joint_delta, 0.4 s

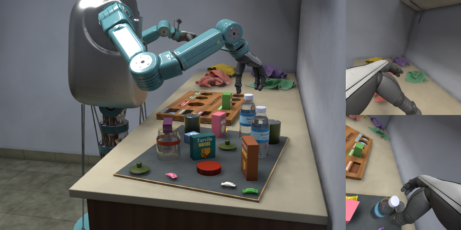R joints 36 54 -11 100 69 -80 -12, 512 -368 194, 0 1 -100, 87 49 0, 69, tips 15 5 125, 24 89 125, 7 89 125. L joints -25 45 38 138 33 -58 97, 429 430 247, 71 -41 -57, -50 -86 0, 96, tips 15 12 123, 21 -106 124, 4 -106 125. Torso joints 323. Base. Camera 231 -1663 484, 2 96 -28, 100 -2 -2

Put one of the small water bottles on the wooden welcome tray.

R505558552381524507455501t500500500i500500500m500500500 L500500500500499499501500
